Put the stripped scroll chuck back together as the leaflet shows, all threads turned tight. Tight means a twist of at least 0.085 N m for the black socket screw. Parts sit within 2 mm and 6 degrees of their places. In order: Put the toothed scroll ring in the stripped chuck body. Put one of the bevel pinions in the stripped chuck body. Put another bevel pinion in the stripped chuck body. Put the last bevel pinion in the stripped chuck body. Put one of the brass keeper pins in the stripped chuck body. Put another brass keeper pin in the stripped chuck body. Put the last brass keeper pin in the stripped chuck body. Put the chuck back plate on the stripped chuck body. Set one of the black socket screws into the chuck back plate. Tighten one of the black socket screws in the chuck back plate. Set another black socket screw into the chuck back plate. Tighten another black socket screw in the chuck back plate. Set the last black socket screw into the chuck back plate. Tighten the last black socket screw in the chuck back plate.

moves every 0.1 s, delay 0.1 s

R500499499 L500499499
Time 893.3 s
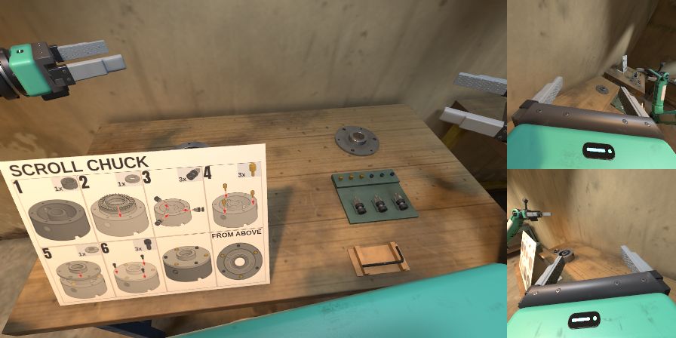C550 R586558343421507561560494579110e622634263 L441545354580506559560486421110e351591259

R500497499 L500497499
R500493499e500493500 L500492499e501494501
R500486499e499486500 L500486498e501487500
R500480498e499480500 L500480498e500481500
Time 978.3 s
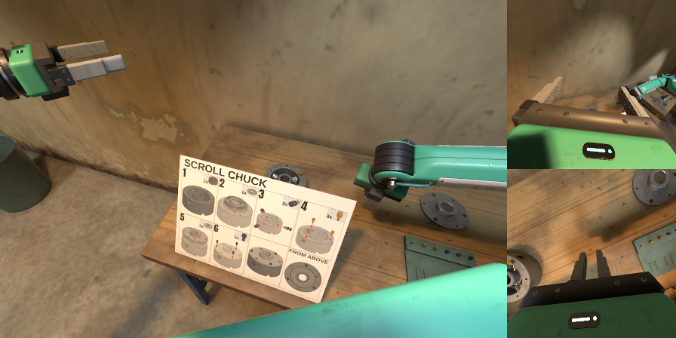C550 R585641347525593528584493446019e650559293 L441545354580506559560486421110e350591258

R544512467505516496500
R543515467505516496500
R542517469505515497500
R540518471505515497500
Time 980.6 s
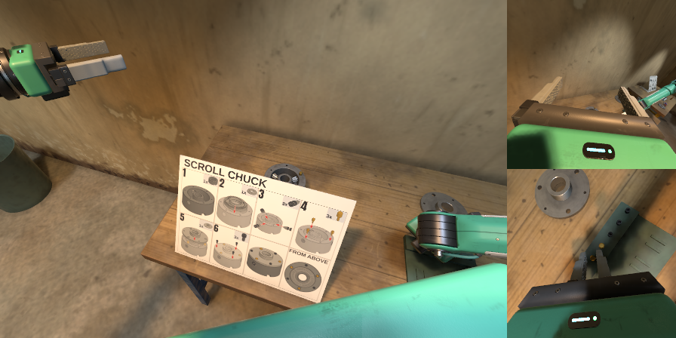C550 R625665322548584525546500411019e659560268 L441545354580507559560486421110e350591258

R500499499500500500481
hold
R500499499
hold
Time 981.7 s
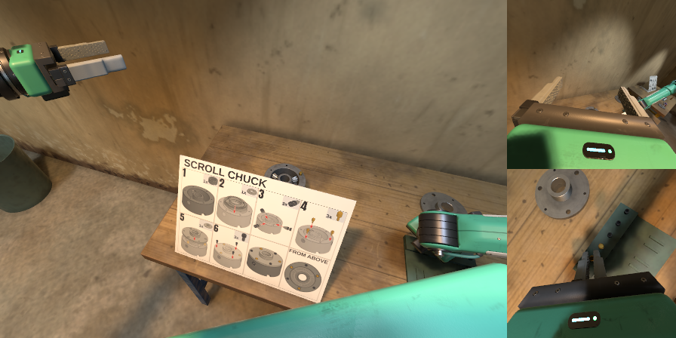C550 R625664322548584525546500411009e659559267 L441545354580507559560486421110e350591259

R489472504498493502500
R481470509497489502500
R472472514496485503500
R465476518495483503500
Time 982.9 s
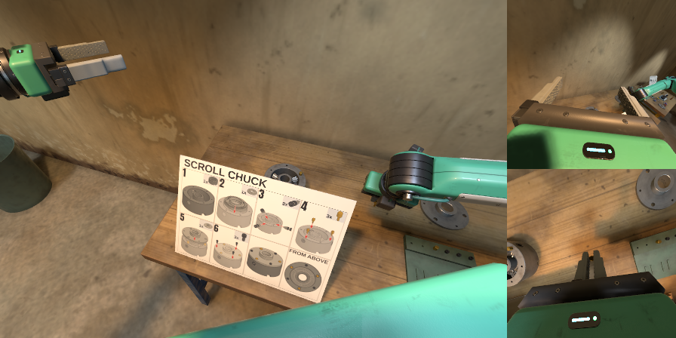C550 R584639343518592534591498459009e654561283 L441545354580507559560486421110e351591258

R456495522500482502500
R456497522501481502500
R455499522502481502500
R456500522503482502500
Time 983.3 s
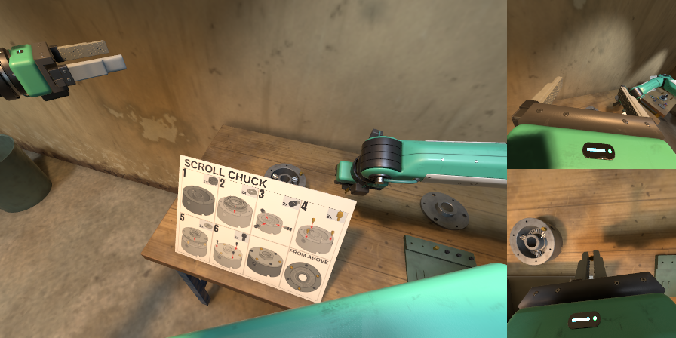C550 R567638352507593537598500481009e647563298 L441545354580507559560486421110e351591258

R456502522503482502500
R456503522503482502500
R456505522504481502500
R457507522505482502500
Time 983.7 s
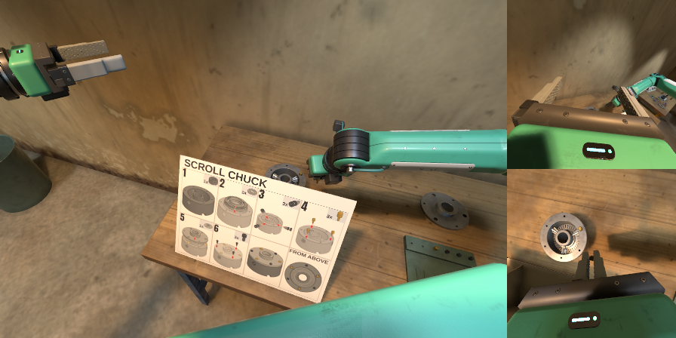C550 R546639363493591541599502512009e637566312 L441545354580507559560486421110e351591258

R458508522505482502500
R459509522505482501500
R462510522506483501500
R467512520506486501500
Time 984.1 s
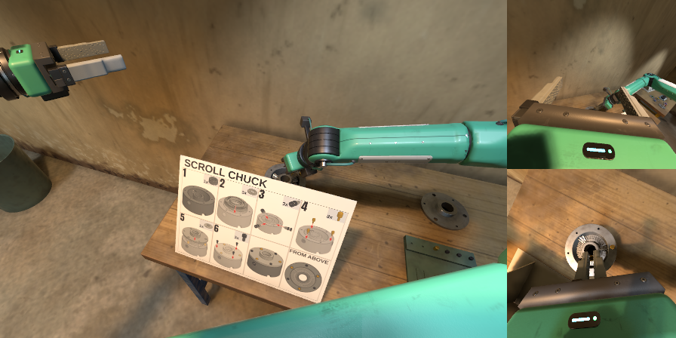C550 R528643373480588543592502538009e627570322 L441545354580507559560486421110e351591258

R476512515505489501500
R485509511504492501500
R493505506502495501500
R498503502501498500500
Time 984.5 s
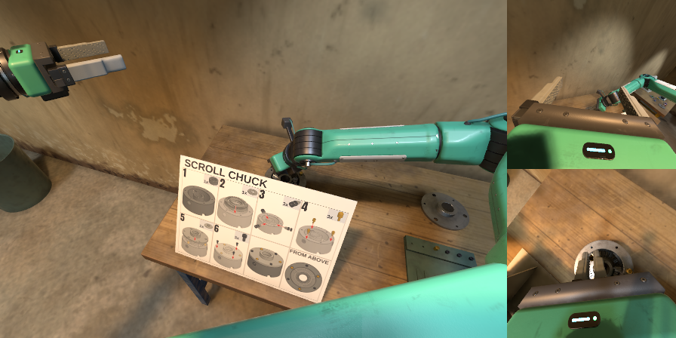C550 R518648379473585545586500551009e619574327 L441545354580507559560486421110e351591258

R500501500
hold
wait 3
R500499499
R499500501
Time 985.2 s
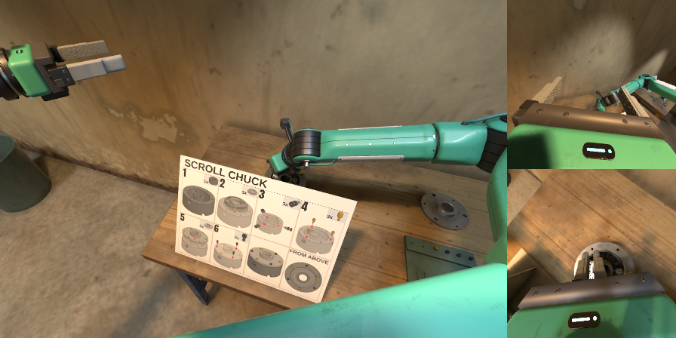C550 R518649380473585545585500552009e618575328 L441545354580507559560486421110e351591258

R498500503
R498500504
R498500504
R498501504
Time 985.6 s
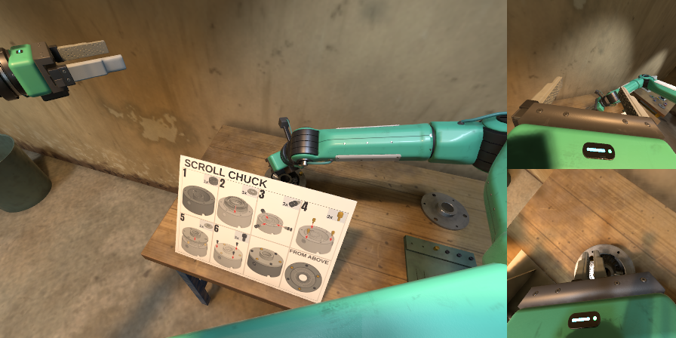C550 R517649382473585545585500552009e617575329 L441545354580507559560486421110e351591258

R498501503
R497500503
R497500503
R498501503
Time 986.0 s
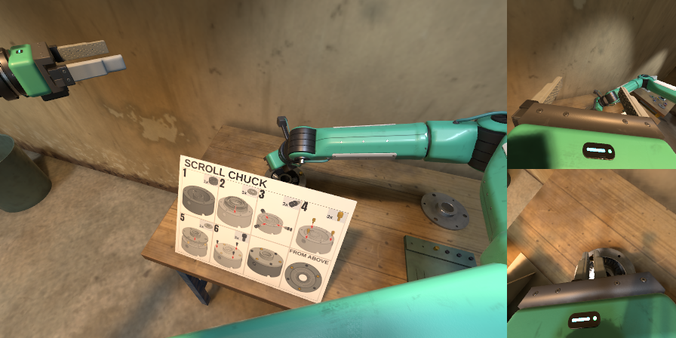C550 R516650383473585545585500552009e616575330 L441545354580507559560486421110e351591258

R499502503
R499503502
R500504500
R500504499
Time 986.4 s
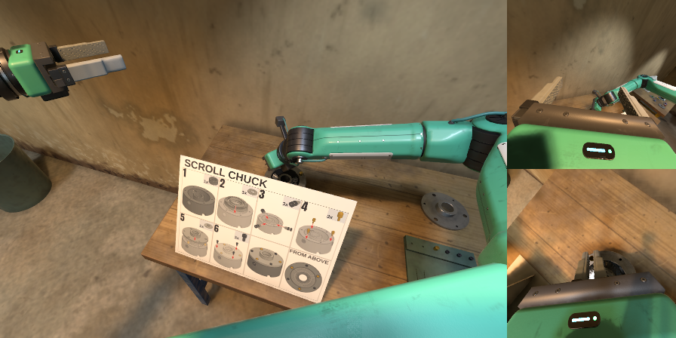C550 R515651385473585545585500552009e614576330 L441545354580507559560486421110e351591258

R501504499
R501505499
R501505499
R500505499
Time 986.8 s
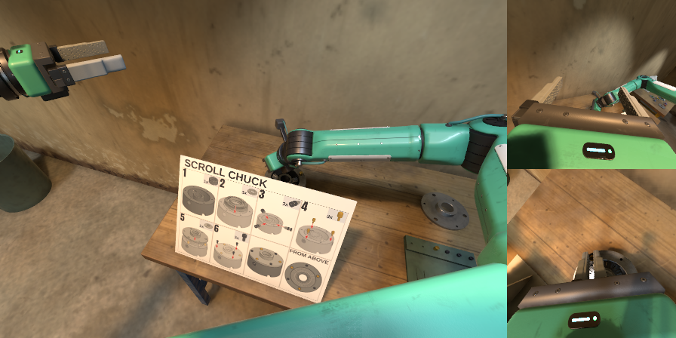C550 R515653385473585545585500552009e614577330 L441545354580506559560486421110e351591258

R500505499
R500504499
R500503499
hold
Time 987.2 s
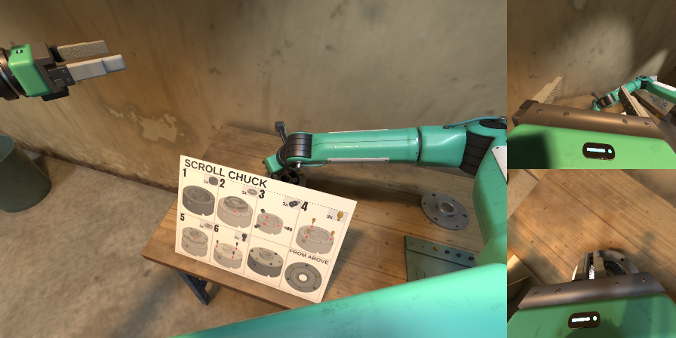C550 R515655385473585545585500552009e614579330 L441545354580506559560486421110e351591258

R500499499
hold
hold
hold
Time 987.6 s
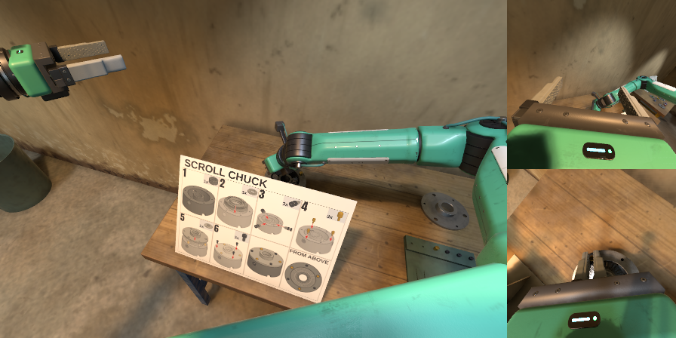C550 R515655385473585545585500552009e614579330 L441545354580507559560486421110e351591258

hold
R500499499500500500510
hold
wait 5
R501496500
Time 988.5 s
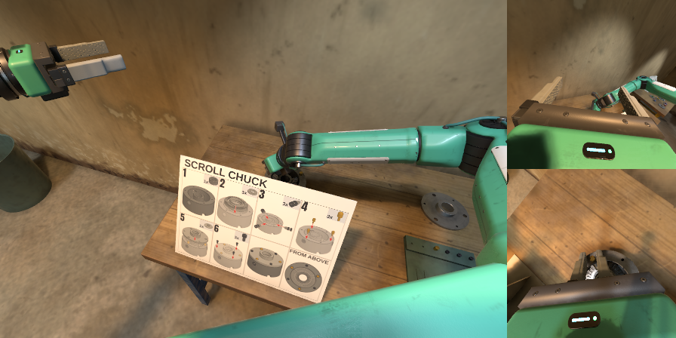C550 R515655385473585545585500552019e614579330 L441545354580506559560486421110e351591258

R502492499
R505486496500502500500
R511482493499504500500
R521480487497507501500
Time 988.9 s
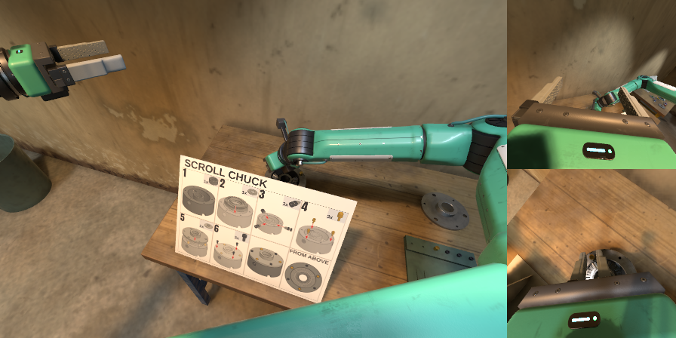C550 R516651384474585545586500551019e615577330 L441545354580506559560486421110e351591258

R532481480495510501500
R542484475494512501500
R547487472494513501500
R549489470494514500500
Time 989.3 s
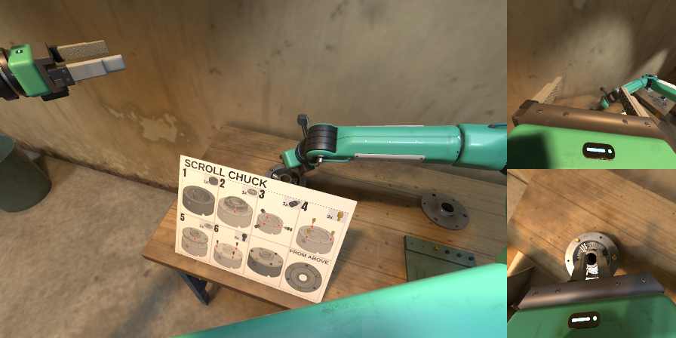C550 R531644376479588543593504537019e626573322 L441545354580506559560486421110e351591258

R550491470494514500500
R550493470495515500500
R550495470495515500500
R550497469495515500500
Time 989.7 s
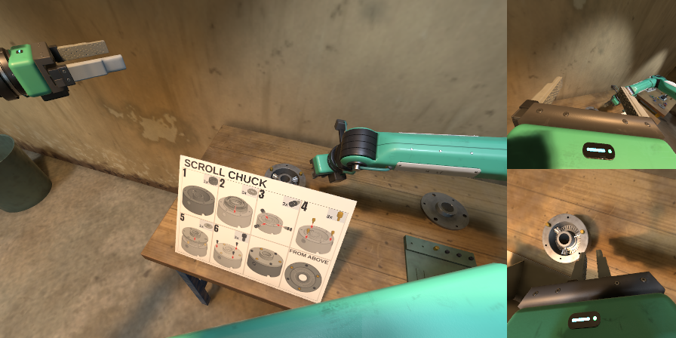C550 R552640363487591540598507516019e641569307 L441545354580506559560486421110e351591258

R551499469495515499500
R551501469496515499500
R550503470496514499500
R549504470497514499500
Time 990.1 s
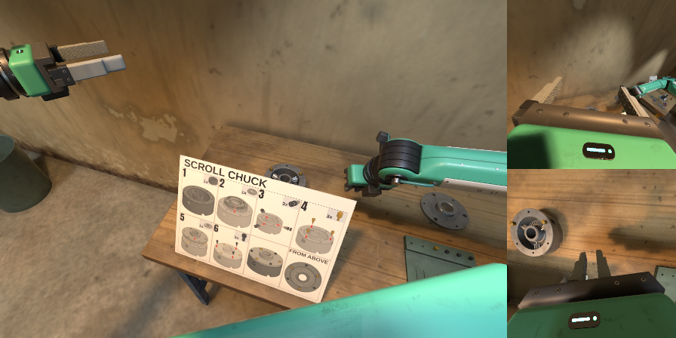C550 R573641350496593536600507494019e652564288 L441545354580506559560486421110e350591258

R549506470497515499500
R550508470497515499500
R549510470497515499500
R548512470498515499500
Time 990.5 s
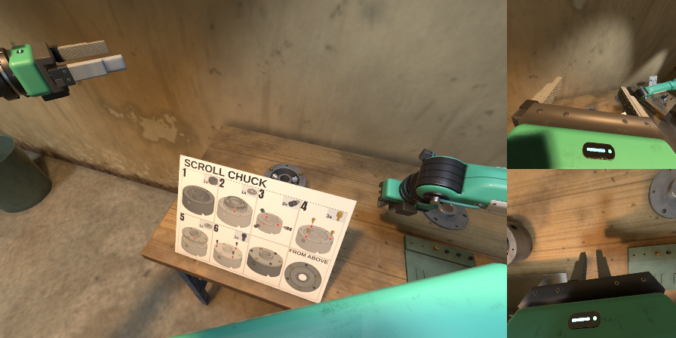C550 R595644338504595532596505472019e659557268 L441545354580507559560486421110e350591258

R548513471498515498500
R548515471499515498500
R547517473499515498500
R544519475499514498500
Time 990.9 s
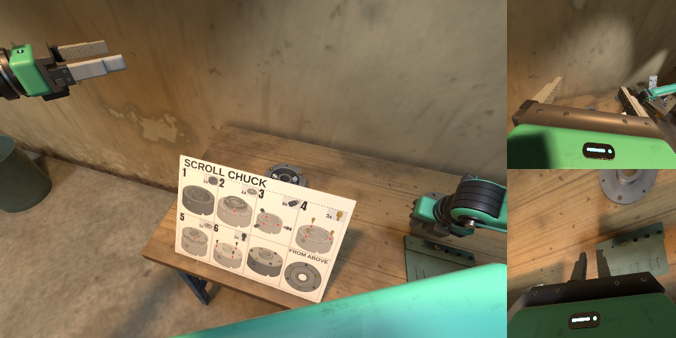C550 R615650326513595528587503452019e660550252 L441545354580507559560486421110e350591259

R537520479500513498500
R527518486500510498500
R517515492500507499500
R509510496500504499500
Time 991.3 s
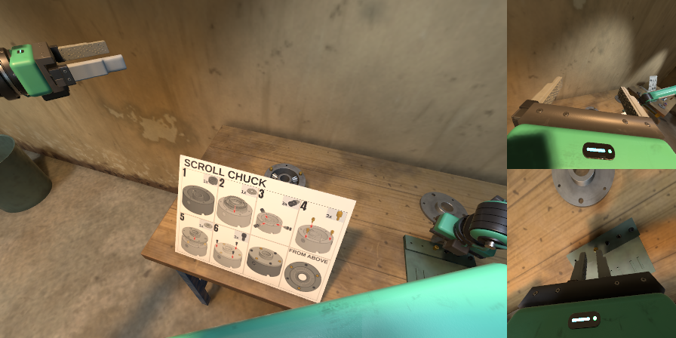C550 R630658319519595525578500438019e660546247 L441545354580507559560486421110e350591259

R503505498500502500500
R500501498
hold
hold
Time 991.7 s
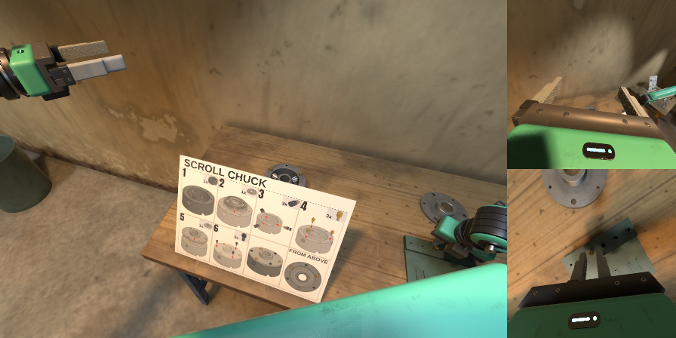C550 R631661318520595524576500435019e660546247 L441545354580507559560486421110e350591259

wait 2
R500500500
R500502501
R500505501
R501509501
